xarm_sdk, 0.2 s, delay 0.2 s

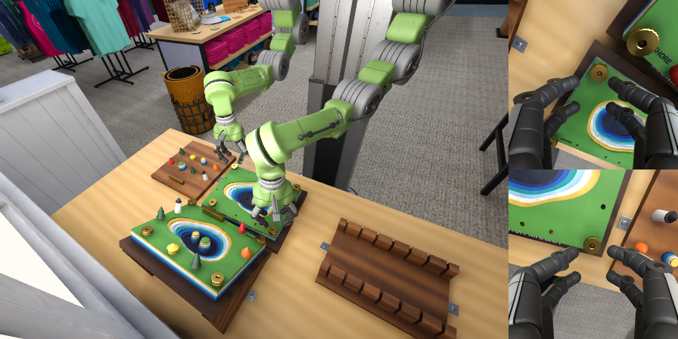R 444 -191 91, 0 0 -100, 35 -94 0, 33, tips 18 -25 147, 18 25 147, -18 25 146, -18 -25 147. L 588 53 90, -1 0 -100, 57 -82 0, 34, tips 19 25 146, 18 -25 147, -18 -25 147, -18 25 146. Base. Camera 873 235 622, -55 -44 -71, -54 83 -10
right.set_servo_cartesian([443.5, -190.5, 90.7, -179.9, -0.1, 20.6])
right.set_gripper_position(225)
right.move_thumb(18.3, -24.6, 146.5)
right.move_index(18.4, 24.9, 146.6)
right.move_middle(-18.4, 24.7, 146.5)
right.move_ring(-18.4, -24.7, 146.7)
left.set_servo_cartesian([587.8, 52.7, 89.6, -179.8, 0.3, 34.8])
left.set_gripper_position(228)
left.move_thumb(18.5, 25.0, 146.5)
left.move_index(18.4, -24.8, 146.5)
left.move_middle(-18.4, -24.8, 146.5)
left.move_ring(-18.4, 25.2, 146.4)
base.move(0.0, 0.0, 0.0)

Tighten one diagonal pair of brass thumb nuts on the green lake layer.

right.set_servo_cartesian([443.6, -190.3, 90.9, -179.9, -0.1, 20.6])
right.move_thumb(18.3, -24.0, 146.4)
right.move_index(18.4, 25.2, 146.7)
right.move_middle(-18.4, 24.3, 146.4)
right.move_ring(-18.4, -25.0, 146.8)
left.set_servo_cartesian([595.9, 49.7, 89.6, -180.0, 0.1, 35.0])
left.set_gripper_position(231)
left.move_thumb(18.5, 25.1, 146.8)
left.move_index(18.4, -25.2, 147.0)
left.move_middle(-18.4, -25.3, 147.0)
left.move_ring(-18.4, 25.4, 146.7)
base.move(0.0, -0.1, 0.0)
